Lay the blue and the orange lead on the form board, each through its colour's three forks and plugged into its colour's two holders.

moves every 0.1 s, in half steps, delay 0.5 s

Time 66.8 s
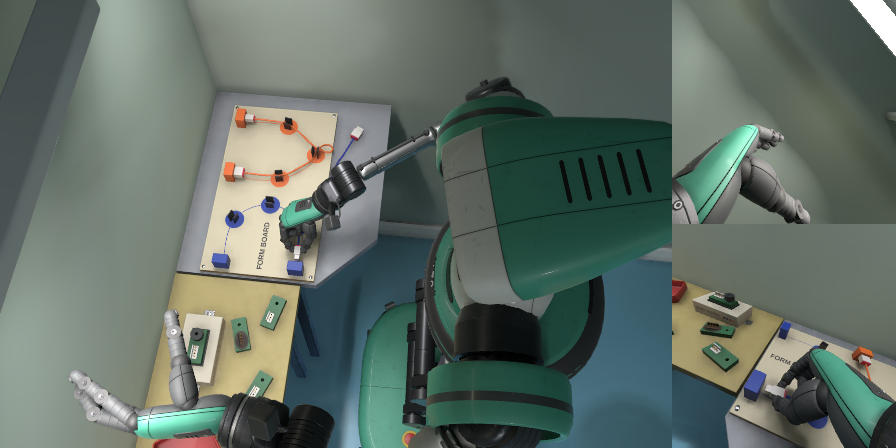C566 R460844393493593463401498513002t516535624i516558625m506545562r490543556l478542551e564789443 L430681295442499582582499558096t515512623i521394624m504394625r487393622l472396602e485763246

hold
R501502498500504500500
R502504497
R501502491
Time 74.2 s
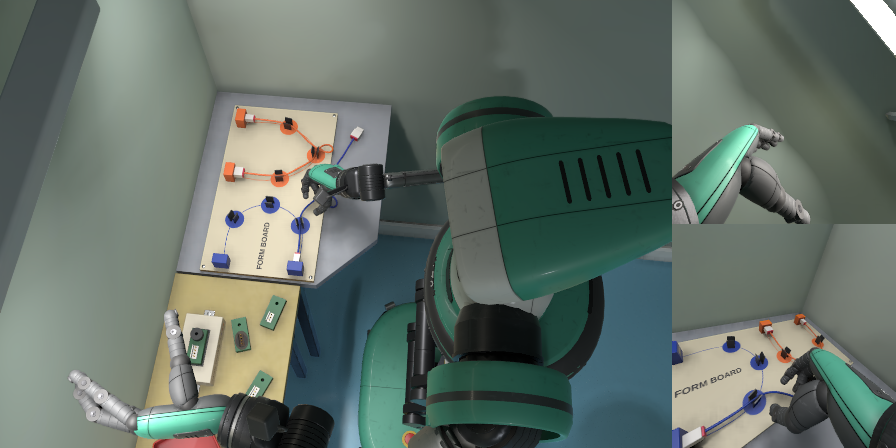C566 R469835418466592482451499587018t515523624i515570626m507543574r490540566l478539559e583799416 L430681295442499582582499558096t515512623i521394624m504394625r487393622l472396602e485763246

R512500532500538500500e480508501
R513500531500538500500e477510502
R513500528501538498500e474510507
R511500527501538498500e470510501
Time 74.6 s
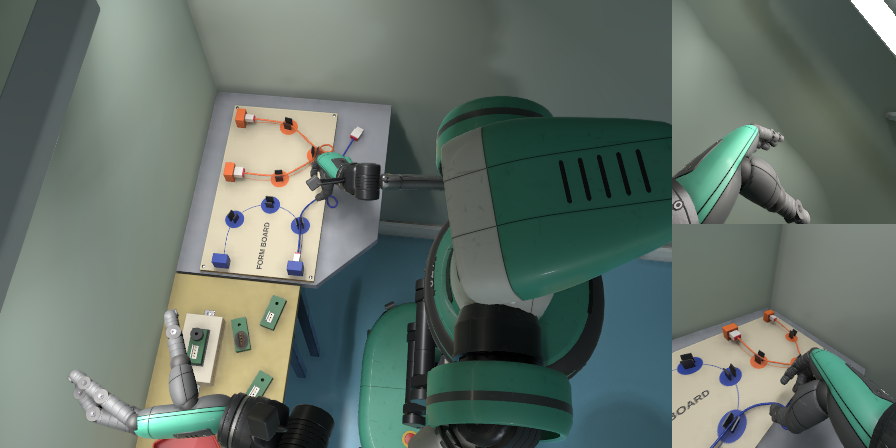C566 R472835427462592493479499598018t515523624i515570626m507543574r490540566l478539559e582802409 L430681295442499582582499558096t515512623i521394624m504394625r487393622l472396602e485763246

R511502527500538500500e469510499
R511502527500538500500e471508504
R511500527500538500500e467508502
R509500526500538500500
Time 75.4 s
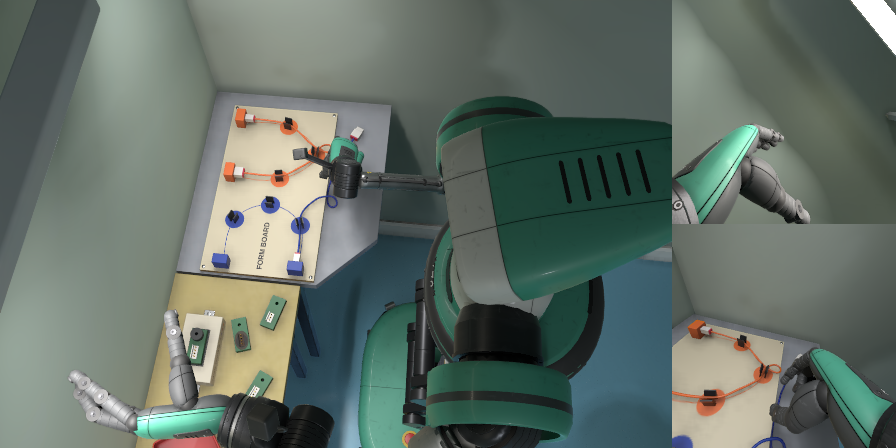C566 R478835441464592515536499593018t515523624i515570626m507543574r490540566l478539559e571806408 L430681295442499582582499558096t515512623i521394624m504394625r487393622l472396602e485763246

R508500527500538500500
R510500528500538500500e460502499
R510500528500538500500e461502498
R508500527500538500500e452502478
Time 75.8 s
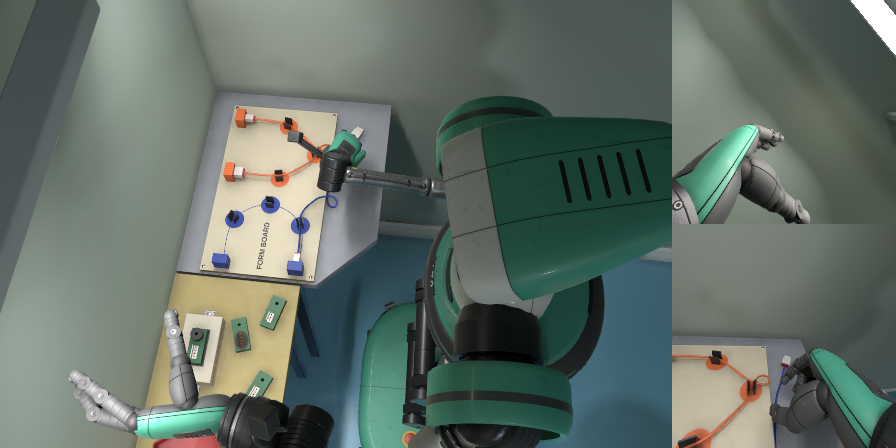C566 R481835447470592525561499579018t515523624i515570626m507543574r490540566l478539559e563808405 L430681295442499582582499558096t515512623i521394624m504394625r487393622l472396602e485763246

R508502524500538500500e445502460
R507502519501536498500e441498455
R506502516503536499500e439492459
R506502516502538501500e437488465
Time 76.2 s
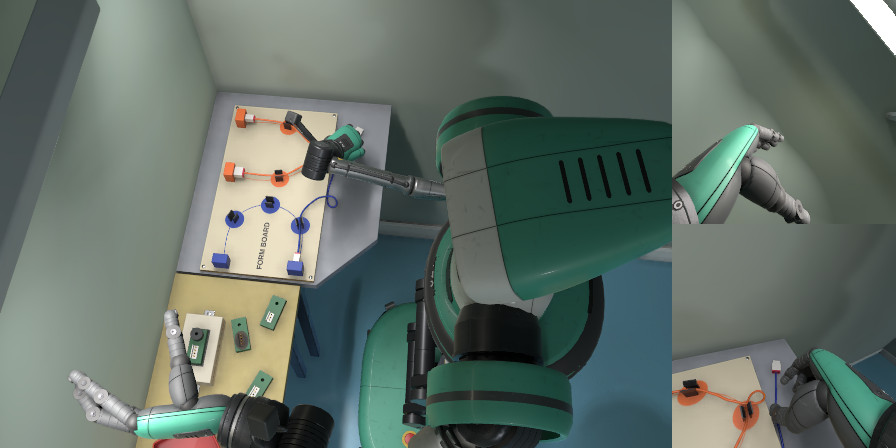C566 R483836453478592532582499558018t515523624i515570626m507543574r490540566l478539559e555809403 L430681295442499582582499558096t515512623i521394624m504394625r487393622l472396602e485763246

R505504513500538500500e437484472
R505506511500538500500e438482477
R504504508503538499500e439478480
R503506507503538499500e440476486
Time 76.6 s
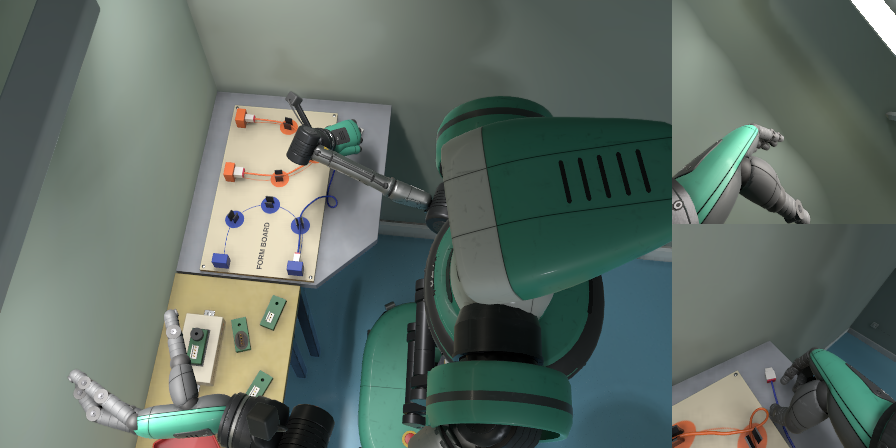C566 R486836458488592536595499533018t515523624i515570626m507543574r490540566l478539559e543809396 L430681295442499582582499558096t515512623i521394624m504394625r487393622l472396602e485763246

R503506507500538500500e441474494
R504506508500538500500e445472499
R504506508500538500500e447470503
R504506508500538500500e450470510
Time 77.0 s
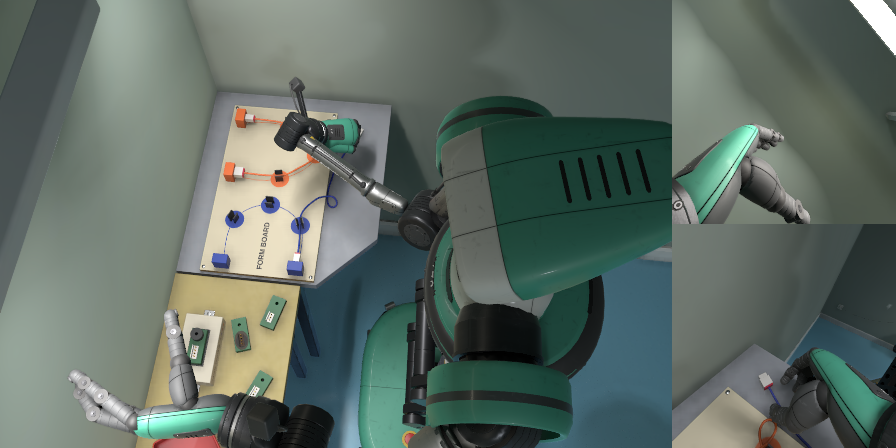C566 R487838461499592538600500504018t515523624i515570626m507543574r490540566l478539559e529806389 L430681296442499582582499558096t515512623i521394624m504394625r487393622l472396602e485763246

R504506508502538501500e454470515
R503504507502532501500e463472516
R504502505500524500500
R502502504500514500500e484488509
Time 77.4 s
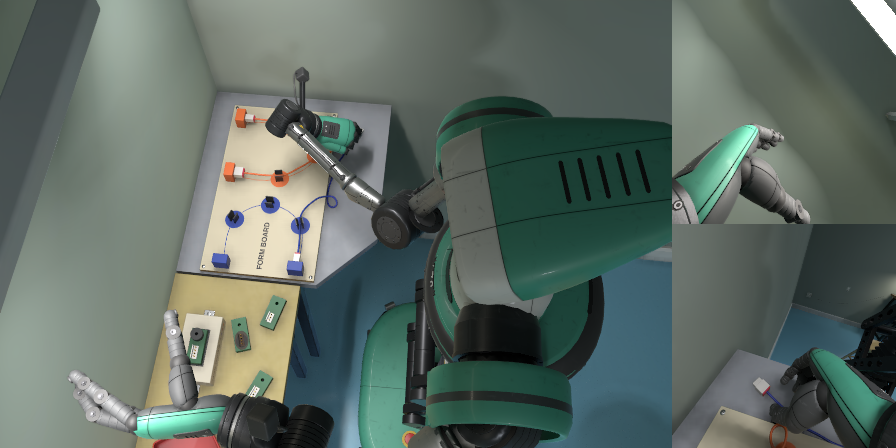C566 R489839462510592537597500475018t515523624i515570626m507543574r490540566l478539559e517800388 L430681295442499582582499558096t515512623i521394624m504394625r487393622l472396602e485763246

R502500501500506500500
hold
hold
R500500500
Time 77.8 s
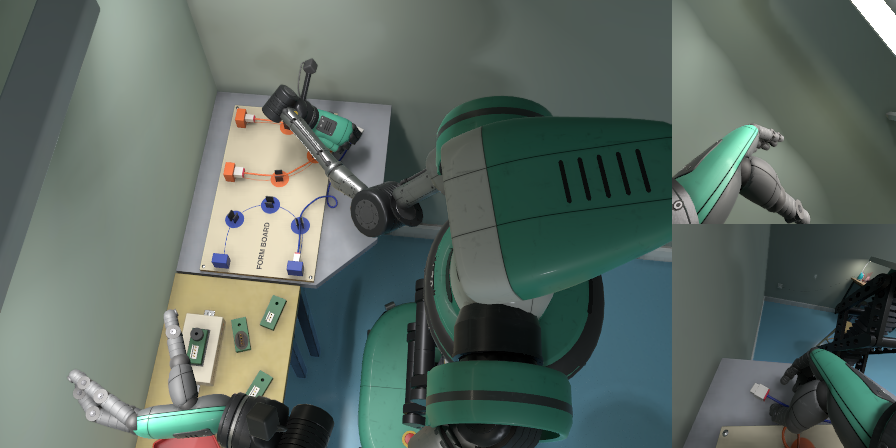C566 R490841463519592534587500451018t515523624i515570626m507543574r490540566l478539559e507794390 L430681295442499582582499558096t515512623i521394624m504394625r487393622l472396602e485763246

hold
hold
hold
R506508506
R513516513e513510513
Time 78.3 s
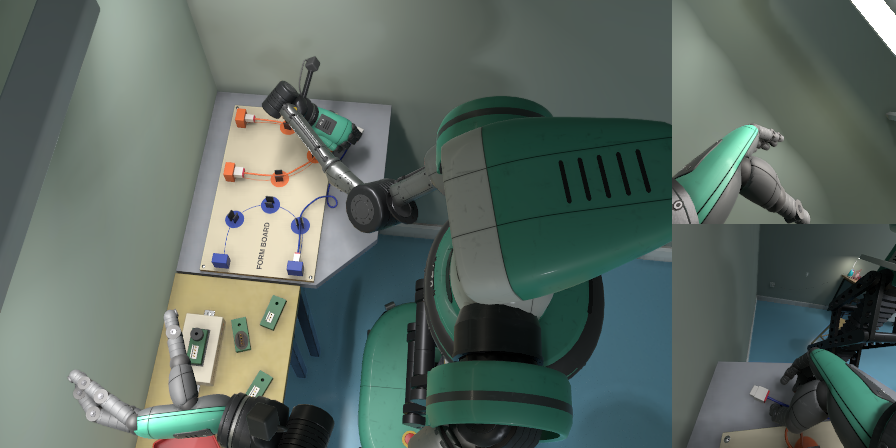C566 R490841463521592533585500447018t515523624i515570626m507543574r490540566l478539559e505792392 L430681295442499582582499558096t515512623i521394624m504394625r487393622l472396602e485763246

R520528521e520518523
R522534525e524520528
R517536518e525518527
R509532508500502500500e522512522
R503526502e516508516
R503522499e512506511
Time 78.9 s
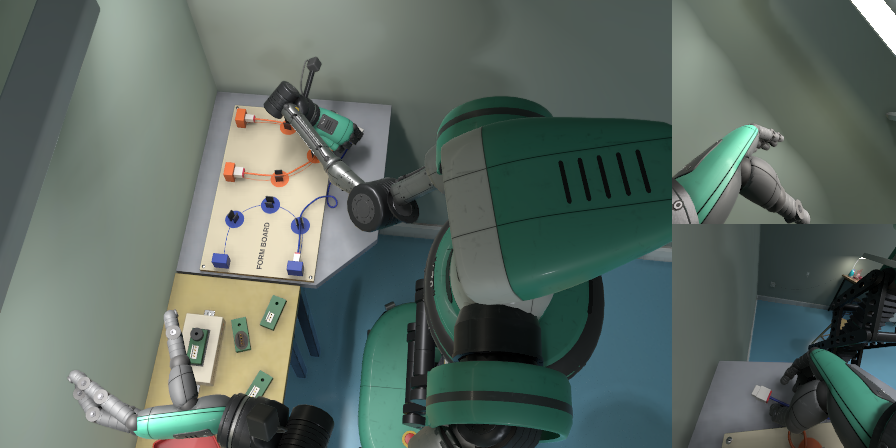C566 R492843465521592533585500447018t515523624i515570626m507543574r490540566l478539559e507794394 L430681295442499582582499558096t515512623i521394624m504394625r487393622l472396602e485763246

hold
R500504500
hold
Rt499505500i500495500
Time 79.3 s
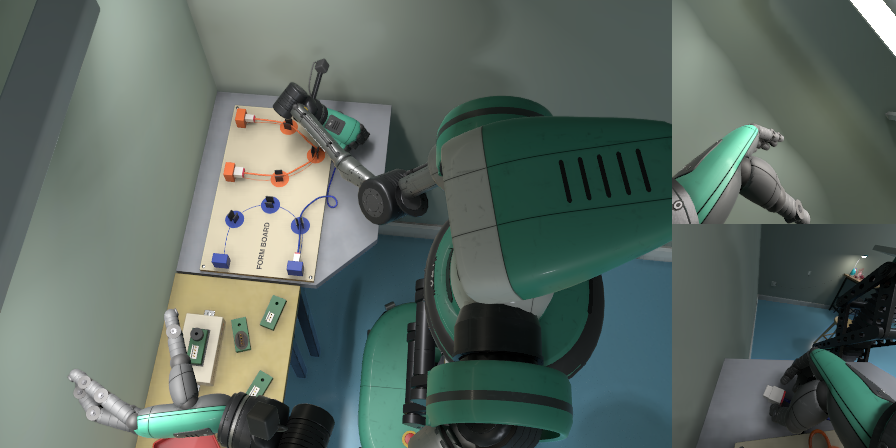C566 R495850468521592533584500446018t515523624i515570626m507543574r490540566l478539559e511797399 L430681296442499582582499558096t515512623i521394624m504394625r487393622l472396602e485763246

hold
Ri500494500
Rt499505500i500493500
Ri500493500
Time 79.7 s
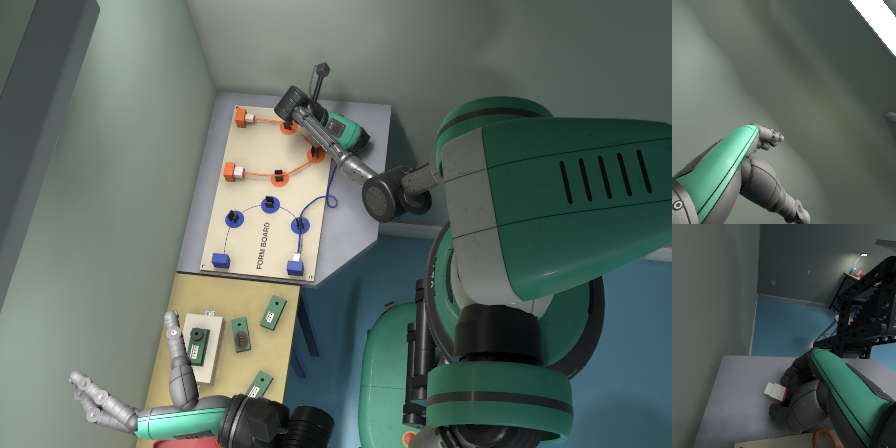C566 R495852468521592533584500446018t516523624i515570626m507543574r490540566l478539559e512797400 L430681295442499582582499558096t515512623i521394624m504394625r487393622l472396602e485763246

Rt500504500i501492499
R499506502t500502500i501490499
Rt501511497i502485496m500500499r500500499l501500499
Rt502523492i504474490m500500497r500500497l501500497
Rt503533486i506466483
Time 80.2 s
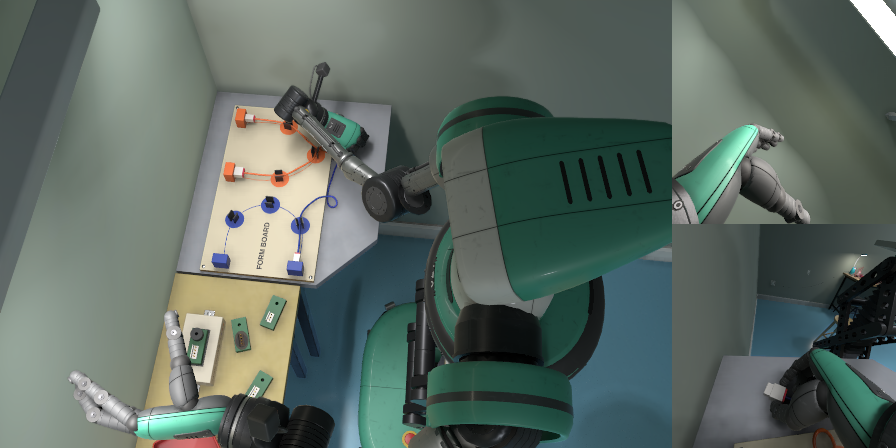C566 R495852468522592533584500446012t515528624i515566626m507543574r490540566l478539559e512797400 L430681295442499582582499558096t515512623i521394624m504394625r487393622l472396602e485763246

Rm500500497r500500497l501500497
Rt504534485i507466483m500500497r500500497
Rt503533486m500500497l501501498
Rm500500497r500500497l500500498
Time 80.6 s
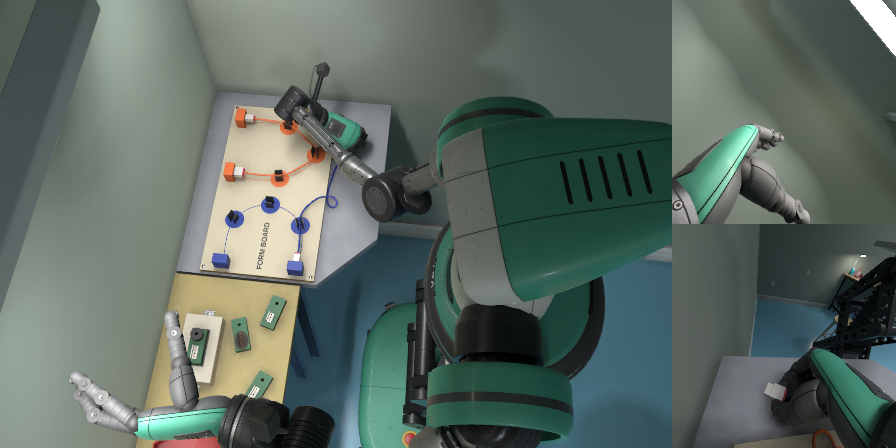C566 R495852468522592533584500446008t515530625i516563627m507543574r490540566l478539559e512797400 L430681295442499582582499558096t515512623i521394624m504394625r487393622l472396602e485763246

hold
R500500500m500500497r500501497l500500498
R500488500
R499470502500498500500m500500497r500501498l500501498e491496484
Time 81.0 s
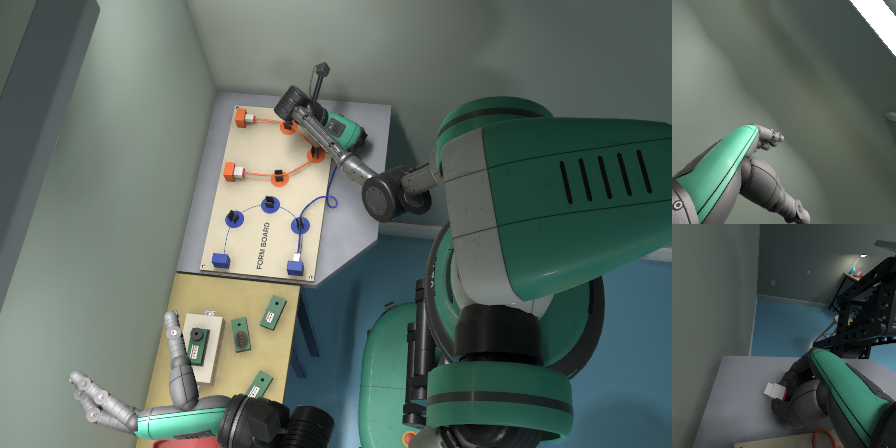C566 R495852468522592533584500446006t515531624i516561626m507544570r490540562l479539556e512797400 L430681295442499582582499558096t515512623i521394624m504394625r487393622l472396602e485763246

R497454498500494500500t503526490i505473488r500501498e482490473
R491450489500486500500t502518494i503481493m500501498l500501499e486490464
R483456482501476498500t502520493i503480492r500501499l500501499e502500461
R478464475501468498500t502524492i504476491r500502499e516510462
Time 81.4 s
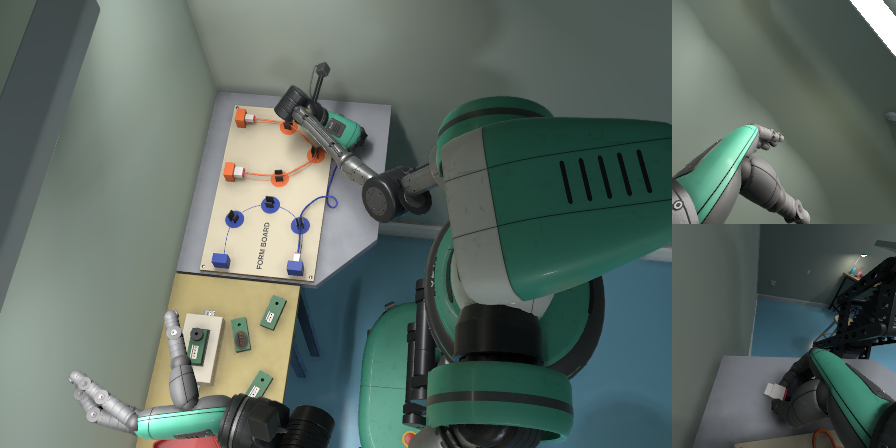C566 R495851468521592533584500446007t515531624i515561626m507544566r490540558l479540553e512797400 L430681296442499582582499558096t515512623i521394624m504394625r487393622l472396602e485763246

R476470474500464500500t502522493i504478492l500501500e524516465
R475472473500464500500t502517495i503482494l500501500e527514470
R475474473500464500500r499501500e531514475
R476474474500464500500e531514480
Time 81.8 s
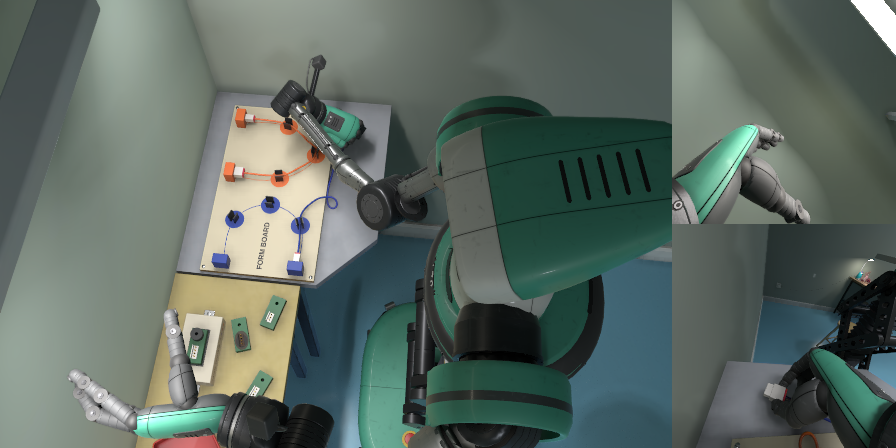C566 R493843467518592534588500453008t515530624i515561626m507544563r490541556l478541551e510796395 L430681295442499582582499558096t515512623i521394624m504394625r487393622l472396602e485763246

R476476474500464500500e533516484
R476476474500464500500e532514488
R474476475500464500500e533514494
R472480474500462500500e533514501
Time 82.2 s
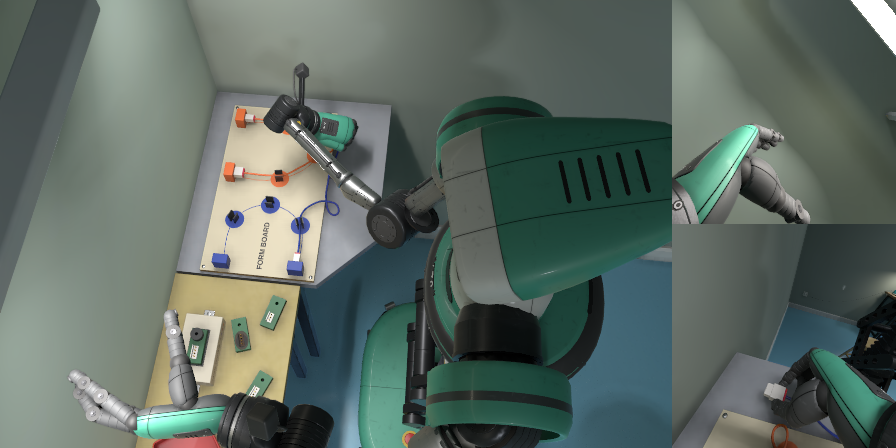C566 R487836462509592538598500478008t515530625i515562626m507545563r490543556l478542551e514799387 L430681296442499582582499558096t515512623i521394624m504394625r487393622l472396602e485763246

R473486472500464500500e533514505
R471492471500464500500e533514508
R469496472500464500500e532514514
R467500470500464500500e529512517
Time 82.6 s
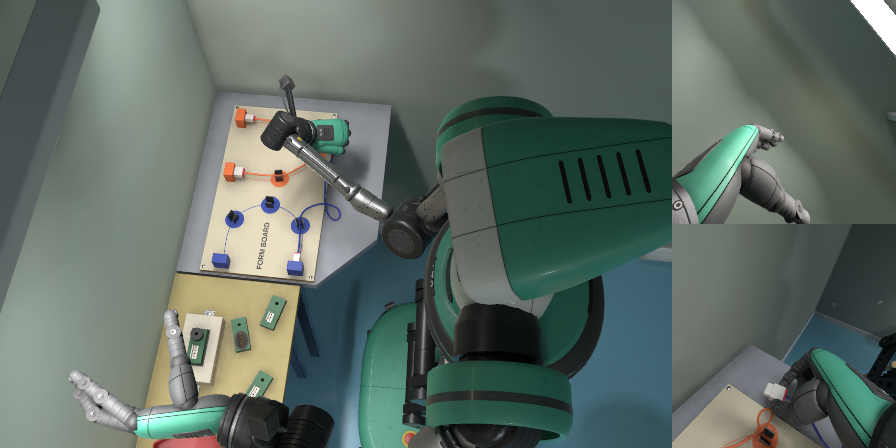C566 R482831456498592539600500506008t515530625i515562626m507545563r490543556l478542551e521802384 L430681295442499582582499558096t515512623i521394624m504394625r487393622l472396602e485763246

R465506469500464500500e529510522
R465508469499464502500e526508525
R465508469499462502500e524508528
R464508468500462500500e522506532
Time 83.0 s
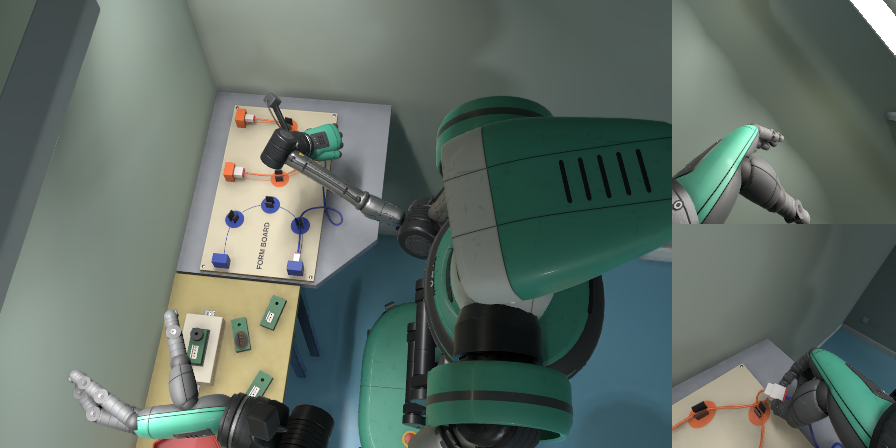C566 R475828450487592537594500534008t515530625i515562626m507545563r490543556l478542551e528805384 L430681295442499582582499558096t515512623i521394624m504394625r487393622l472396602e485763246

R464510468500464500500e517504528
R464510468497464501500t502520493i504479492
R464508468497462501500t501519494i503481493
R462508470500462500500t501517495i503482494
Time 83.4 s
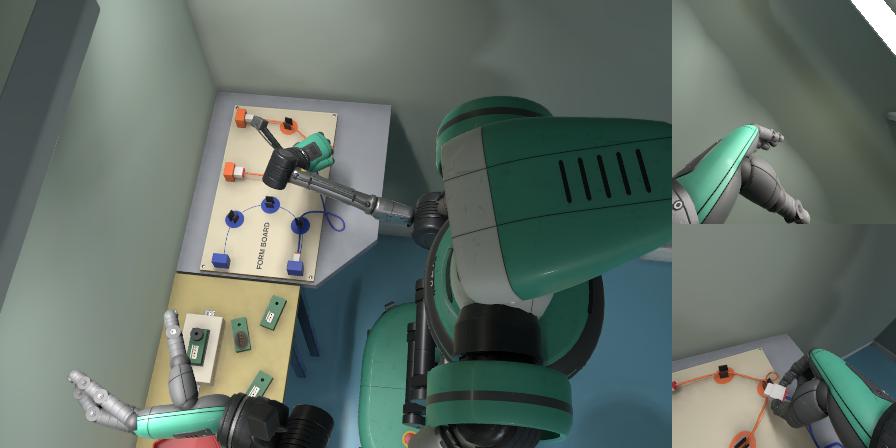C566 R466829443477592532581500558008t515530625i515562626m507545563r490543556l478542551e534807389 L430681295442499582582499558096t515512623i521394624m504394625r487393622l472396602e485763246

R461510471500464500500
R460514473499464502500
R456518475499462502500t502521493i503479492e503500536
R454524479500462500500t503524492i503476491e499496559
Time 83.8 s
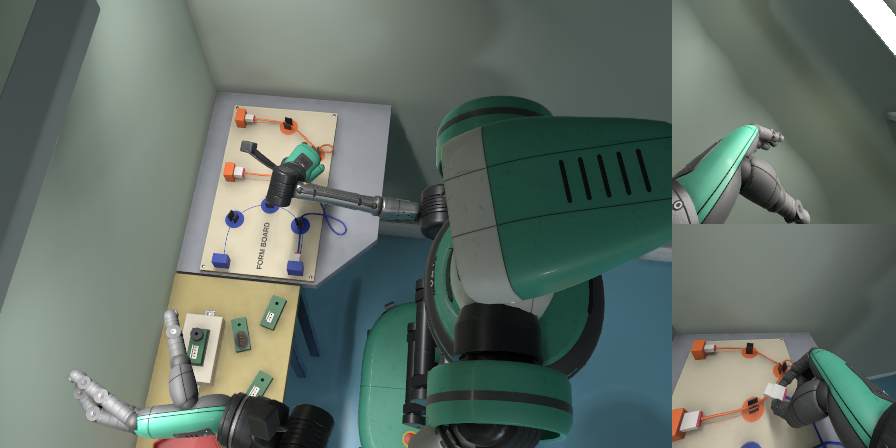C566 R458831436469592524562500578008t515530624i516562626m507545563r490543556l478542551e538808394 L430681296442499582582499558096t515512623i521394624m504394625r487393622l472396602e485763246

R452526482500464500500t503527490i504473489e491492567
R458524486499470502500t504530488i506470487e491490557
R471518490499476502500t504532486i506467484e492490540
R483508493500486500500t505533485i507466483e496494524
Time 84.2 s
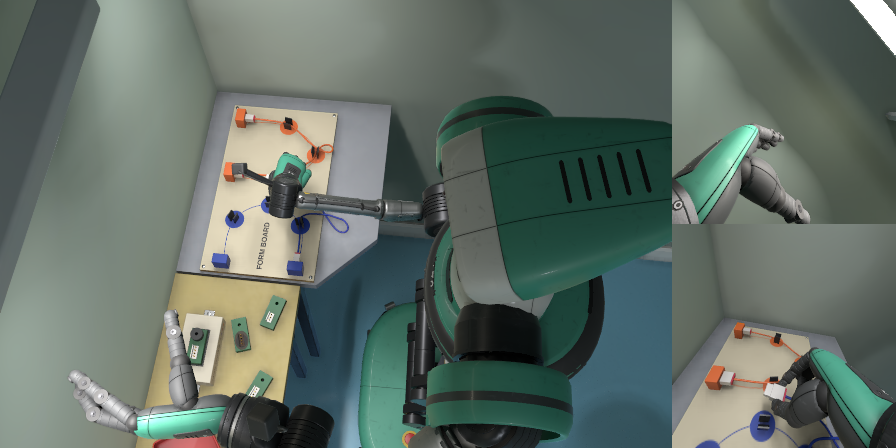C566 R448834429464592515538500592008t515530625i516562626m507545563r490543556l478542551e540808396 L430681295442499582582499558096t515512623i521394624m504394625r487393622l472396602e485763246

R492502497500494500500t504530488i506469486
Rt503521493i504476491m500501499
Rt502516495i503482494r500500499
hold
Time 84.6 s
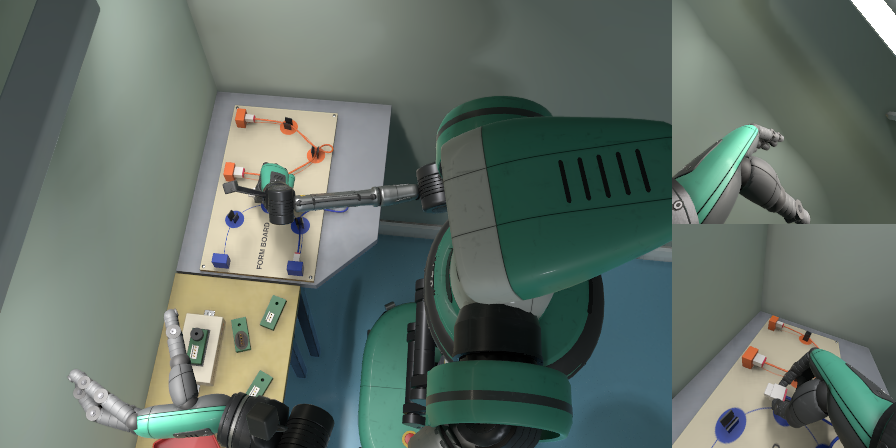C566 R438840425461592505512500599007t515531624i515561626m507545563r490543556l478542551e538806410 L430681296442499582582499558096t515512623i521394624m504394625r487393622l472396602e485763246

hold
Rt503517495
hold
hold
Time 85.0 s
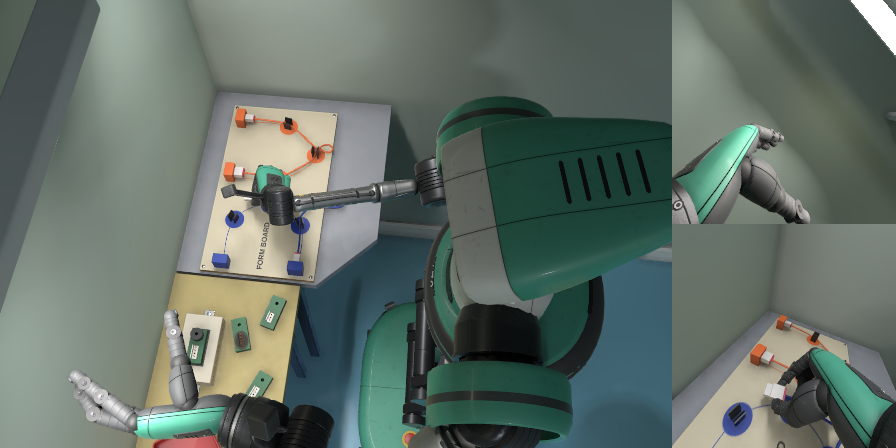C566 R437840425461592504510500600007t515531624i520562627m507545562r490543556l478542551e537806411 L430681295442499582582499558096t515512623i521394624m504394625r487393622l472396602e485763246

R503506499497502498500
R503512499496504495500
R501518498
R500522500
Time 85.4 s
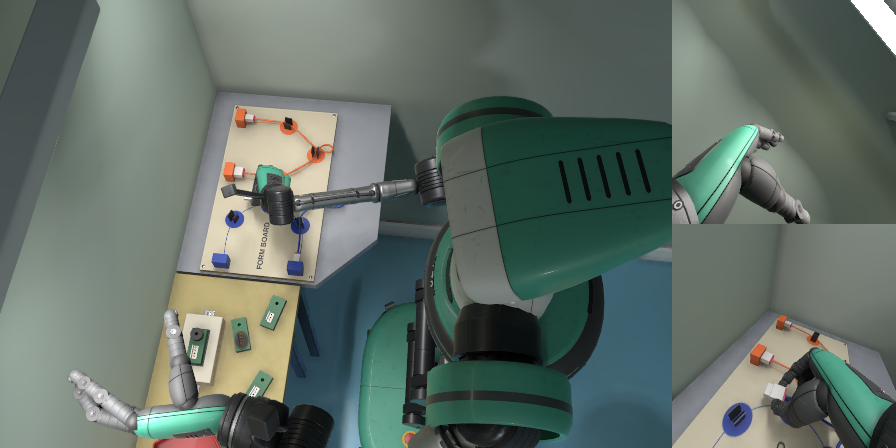C566 R437840425461592504510500600008t516530625i516562626m507546562r490543555l478542551e537806411 L430681295442499582582499558096t515512623i521394624m504394625r487393622l472396602e485763246

R502528501
R500526500
R499516497500494500500
R498504496500486500500
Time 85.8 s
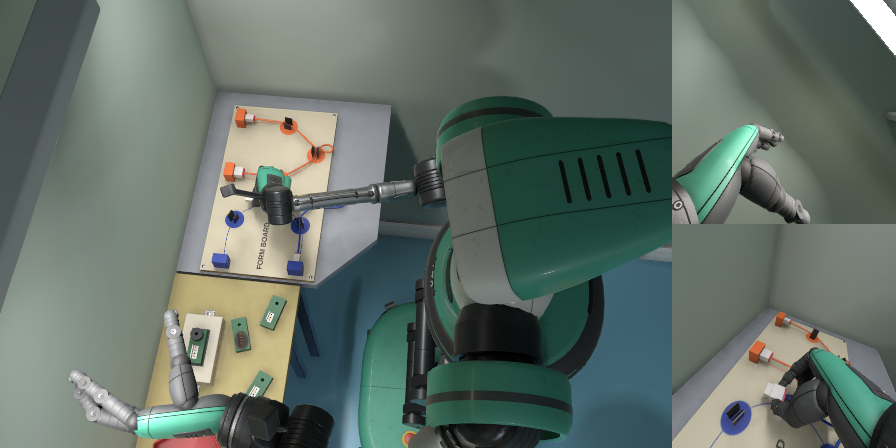C566 R437842425463593503511501599008t516530625i516562626m507546562r490543555l478542551e537806410 L430681295442499582582499558096t515512623i521394624m504394625r487393622l472396602e485763246

R495500497500476500500
R493498496500468500500
R493500496500464500500
R493500496500464500500
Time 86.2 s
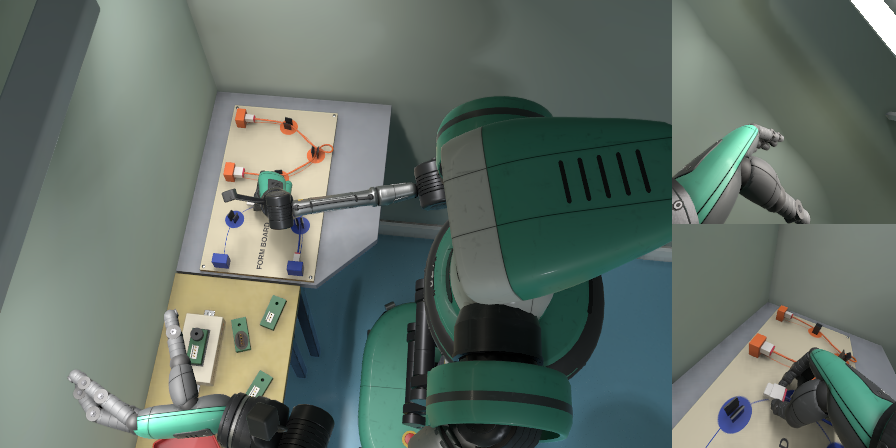C566 R437848425463593503511501599008t516530625i516562626m507546562r490543555l478542551e537806409 L430681295442499582582499558096t515512623i521394624m504394625r487393622l472396602e485763246

R493498496499464502500e518488538
R493498493499464502500e516486540
R496496488500464500500
R498494482498464499500
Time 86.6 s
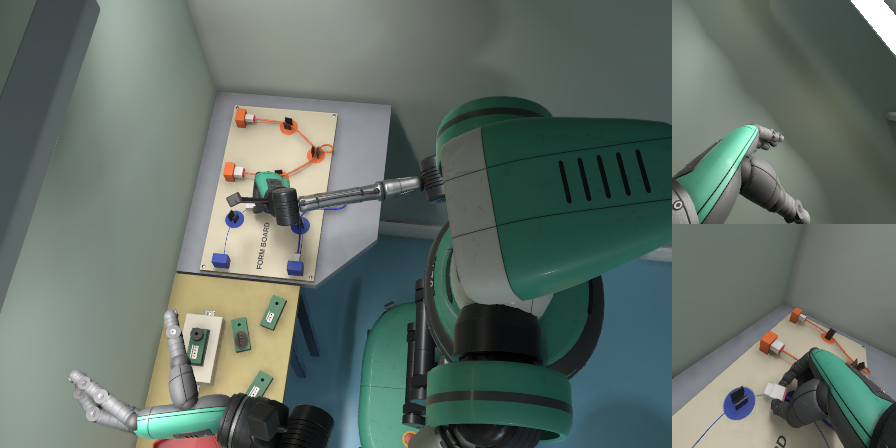C566 R436848423463593496491501600008t516530625i516562626m507546562r490543555l478542551e540806413 L430681295442499582582499558096t515512623i521394624m504394625r487393622l472396602e485763246

R499494480498462499500
R497494479499462502500
R497492479499464502500
R497492476500464500500
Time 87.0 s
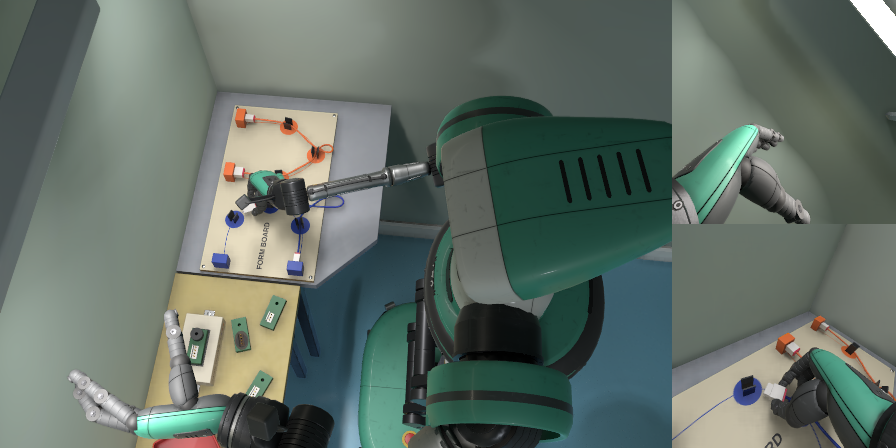C566 R434847421466593485461501592008t516530625i516562626m507546562r490543555l478542551e545803423 L430681296442499582582499558096t515512623i521394624m504394625r487393622l472396602e485763246

R490492472500464500500
R485490466499464502500
R476488464498464499500
R469486472498464499500
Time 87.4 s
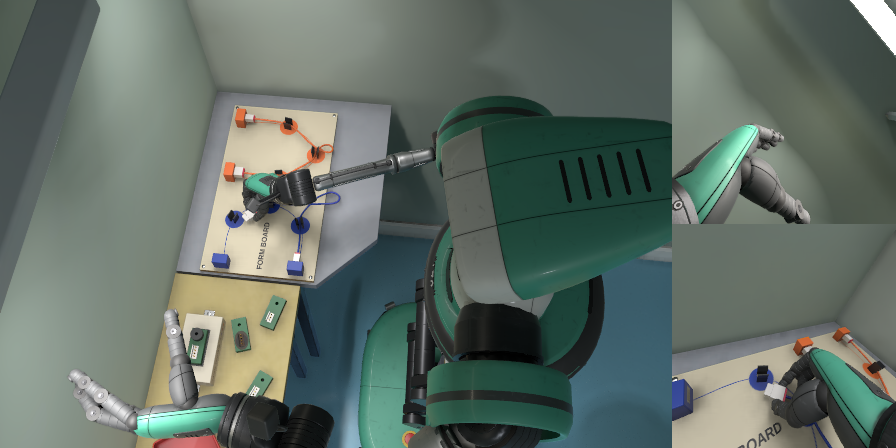C566 R434846417471593477440501580008t515530625i516562626m507546562r490543555l478542551e547801427 L430681296442499582582499558096t515512623i521394624m504394625r487393622l472396602e485763246

R466482482500464500500t504519494m500499501
R467482495500464500500t504518494i502483494
R467486506499464502500
R468492515499466502500t503519494i503481494
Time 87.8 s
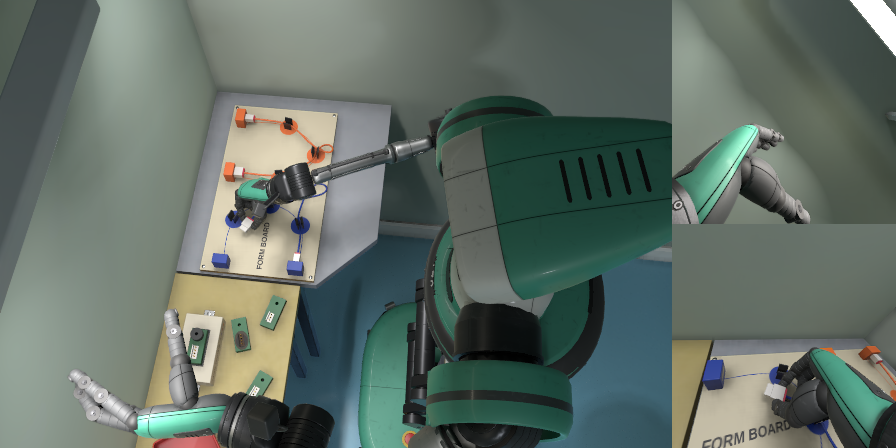C566 R432844410478593470420501560008t515530625i516562626m507546562r490543555l478542551e545798433 L430681296442499582582499558096t515512623i521394624m504394625r487393622l472396602e485763246

R474496516500472500500t501517494i503483494
R482498512500482500500
R492500504500492500500
hold
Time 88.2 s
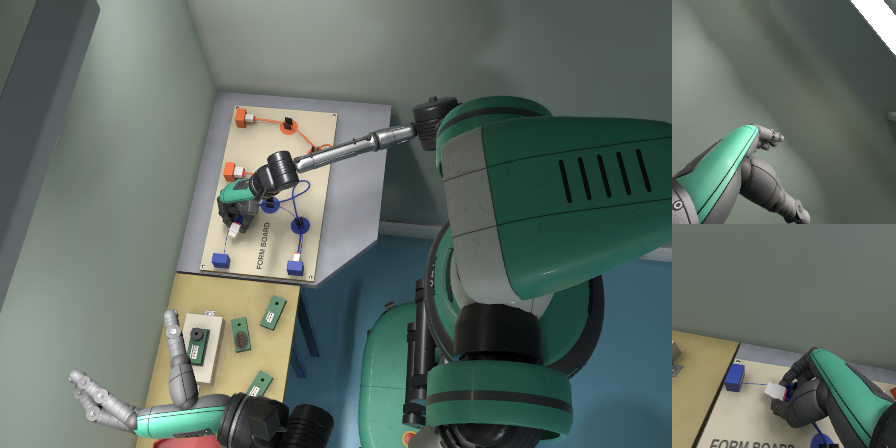C566 R425841407488593465407502536008t516530625i515562626m507545563r490543555l478542551e537793437 L430681296442499582582499558096t515512623i521394624m504394625r487393622l472396602e485763246

hold
hold
hold
hold
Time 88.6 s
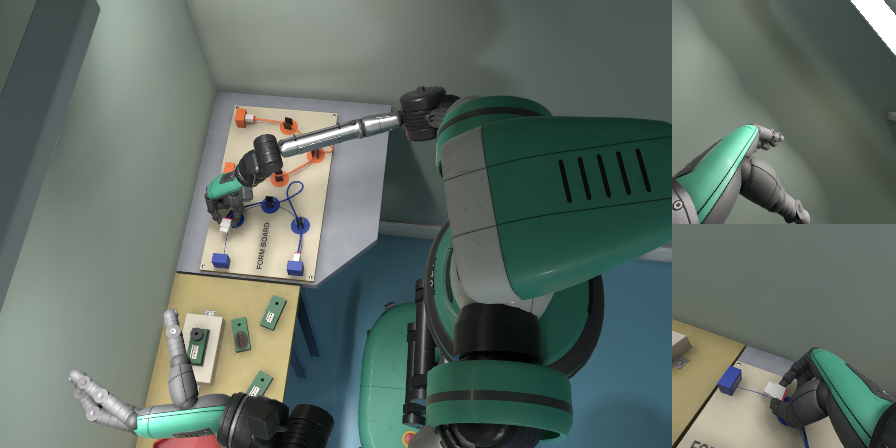C566 R420840410494593463402501520008t517530624i515562626m507545563r490543555l478542551e530789440 L430681296442499582582499558096t515512623i521394624m504394625r487393622l472396602e485763246

hold
R497504498502492504500t499518495
R495508497506486506500
R497516498504490505500
R499522497
R501526498
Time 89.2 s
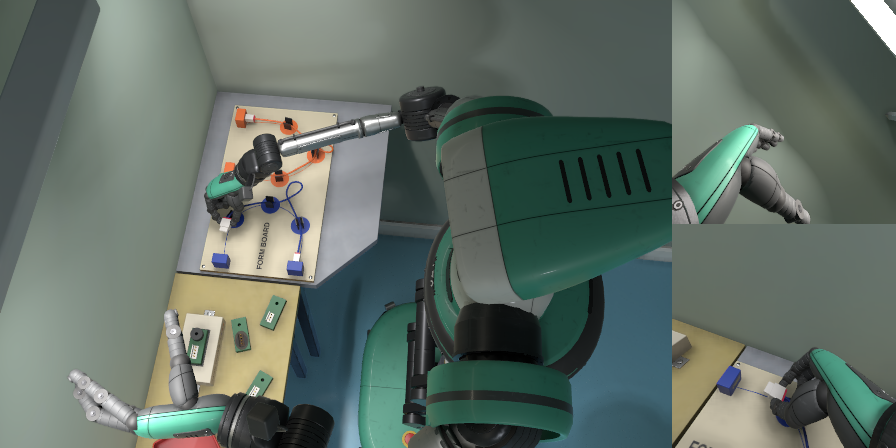C566 R420840410494593464402501519008t517530624i515562626m507545563r490543555l478542551e530788440 L430681296442499582582499558096t515512623i521394624m504394625r487393622l472396602e485763246

R500526500
R496516495500498500500
R493504486500496500500t500520494i503482494
R492492476500494500500t500518494i503483495e487496498
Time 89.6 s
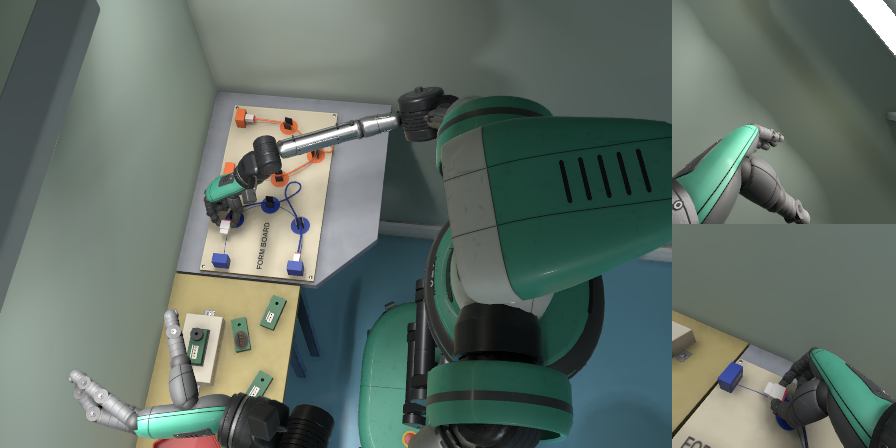C566 R419843409493594465401498513008t516530625i515562626m507545563r490543555l478542551e529788440 L430681296442499582582499558096t515512623i521394624m504394625r487393622l472396602e485763246

R495488468500492500500
R499488466500492500500t500518494
R500490464500494500500i503482494
R499494473
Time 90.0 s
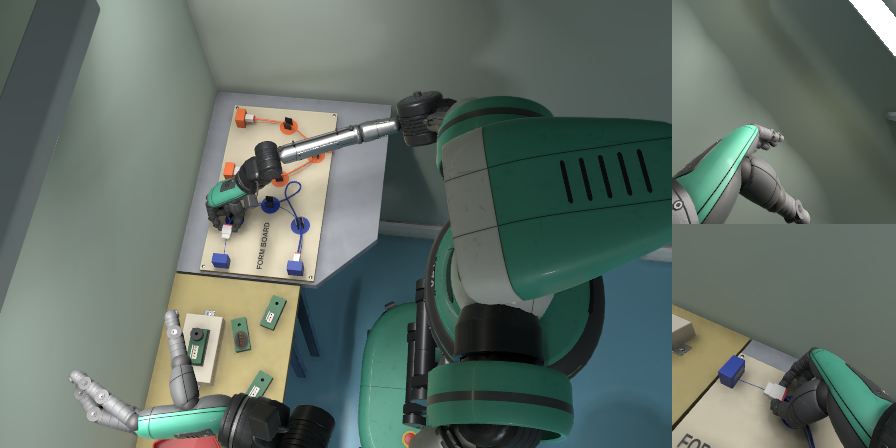C566 R419847408494594465401498512008t516530625i515561626m507545563r490543555l478542551e529790438 L431681295442499582582499558096t515512623i521394624m504394625r487393622l472396602e485763246

R498498482t502518494i503480493
R500498490t502517495i502482494
R501498496
Rt503517495
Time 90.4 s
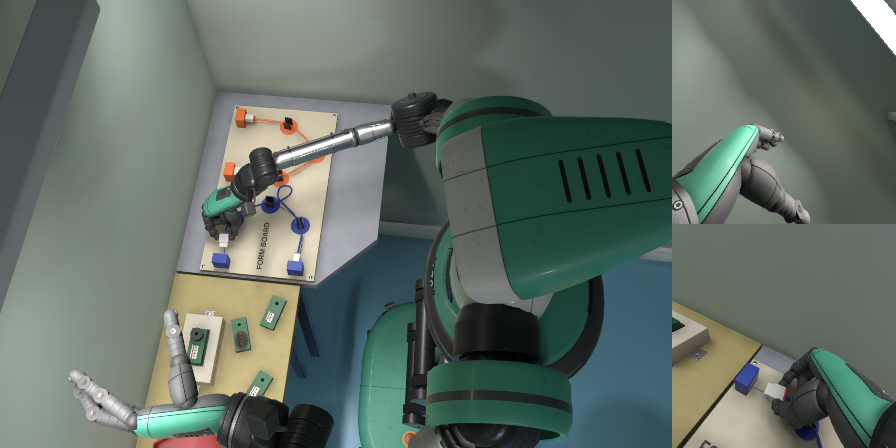C566 R418845402496594465400498507008t515531624i516562627m507545563r490543555l478542551e526789437 L430681296442499582582499558096t515512623i521394624m504394625r487393622l472396602e485763246

hold
hold
hold
hold
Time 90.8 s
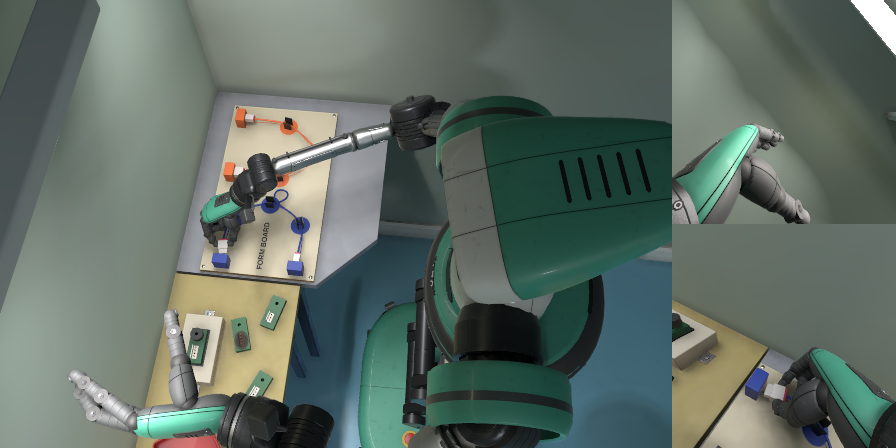C566 R418845398496594465400498506008t514531624i516562627m507545563r490543555l478542551e526790436 L430681296442499582582499558096t515512623i521394624m504394625r487393622l472396602e485763246

R501500498499504502500
R501498498499510502500
R502498497500518500500
R503498495498522499500t503519494i503480493
R503498495497520501500t503522492i503477491r500500501
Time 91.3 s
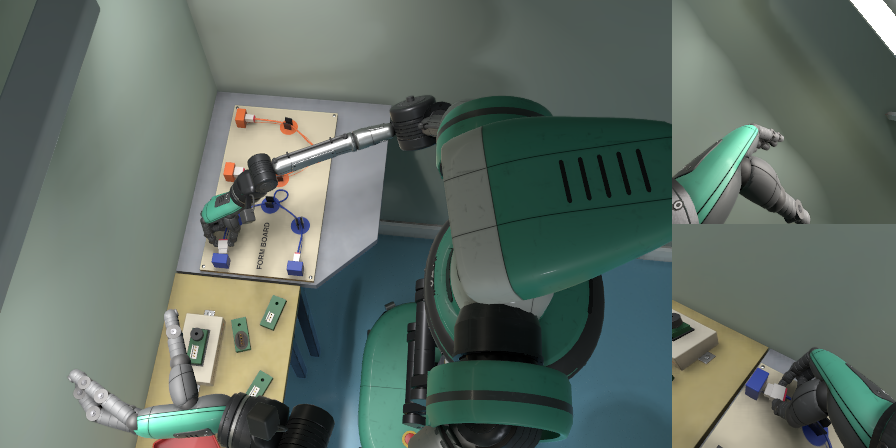C566 R418845398496594465400498506008t515531624i516562627m507545563r490543555l478542551e526790436 L430681296442499582582499558096t515512623i521394624m504394625r487393622l472396602e485763246

R502498497499514502500t504525491i504474490
R502500489500506500500t504528489i505471488
R498500484t505531487i506469486
Rt505533485i507466483
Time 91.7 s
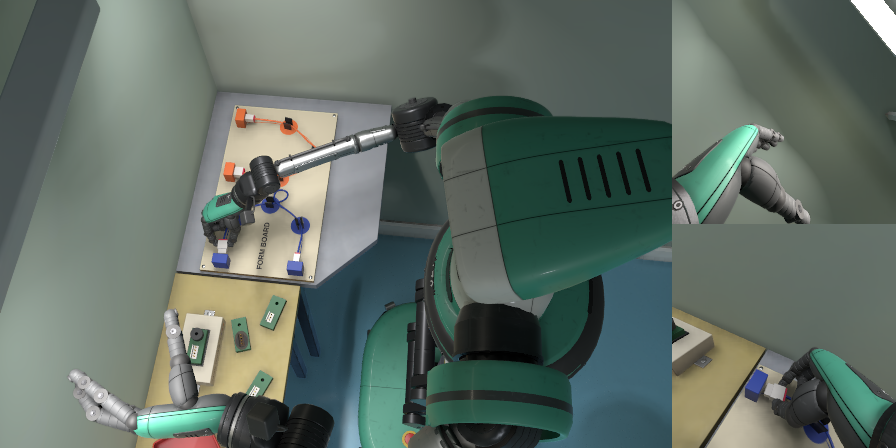C566 R418845398493593465401497513008t515531624i516562627m507545563r490543555l478542551e527792435 L430681296442499582582499558096t515512623i521394624m504394625r487393622l472396602e485763246

R500500493t506533485
hold
hold
hold
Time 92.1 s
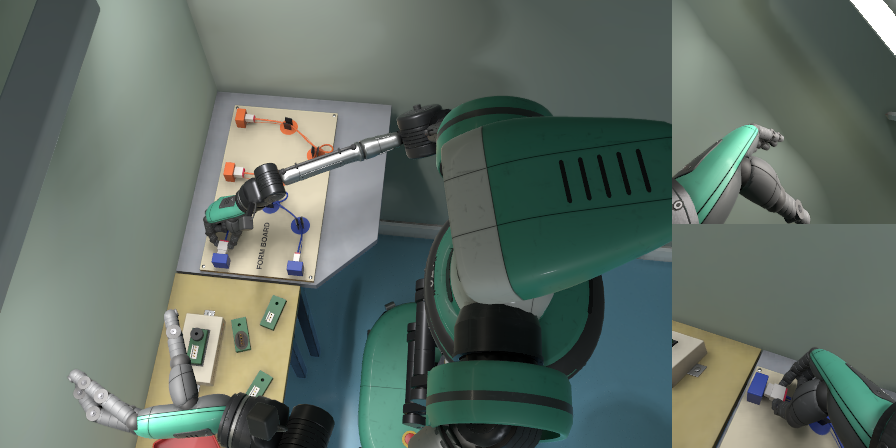C566 R419844397489593465403497524007t515531624i515562627m507545563r490543556l478542551e529794433 L430681296442499582582499558096t515512623i521394624m504394625r487393622l472396602e485763246

hold
hold
R499500487500508500500
R500500483500516500500t507533485i507465483
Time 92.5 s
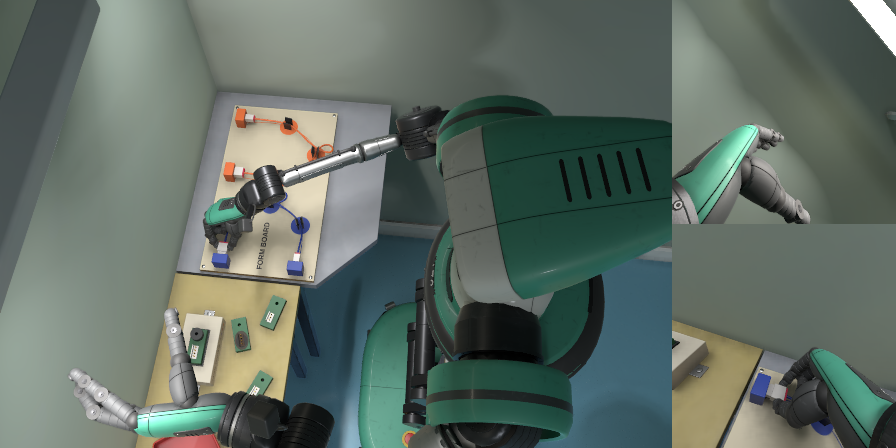C566 R419844396489593465403497524007t514532624i515562626m507545563r490543556l478542551e529794432 L430681296442499582582499558096t515512623i521394624m504394625r487393622l472396602e485763246

R500500478499518502500
R502500475500514500500t510534485
R503500473500510500500
R503502473
R504502476
hold
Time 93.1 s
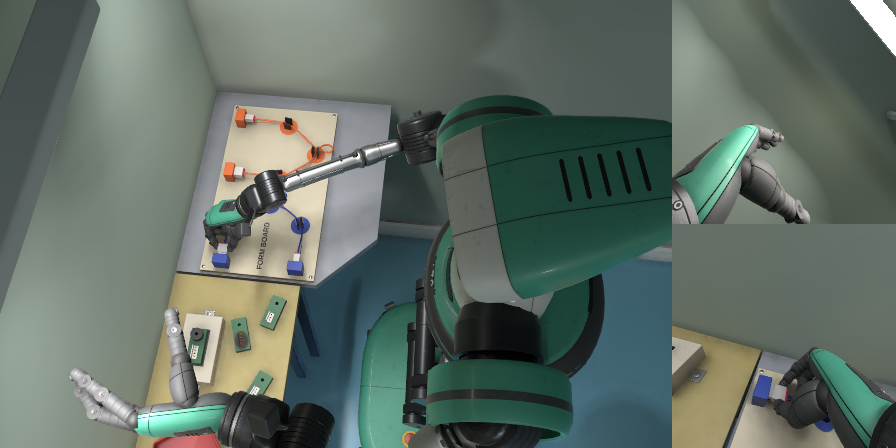C566 R419844395486593466405497532006t512532624i515562626m507545563r490543556l478542551e529796430 L430681296442499582582499558096t515512623i521394624m504394625r487393622l472396602e485763246

R498500482t512532485
R491502484497494501500
R493502493497486501500
R496500499500478500500t515533485
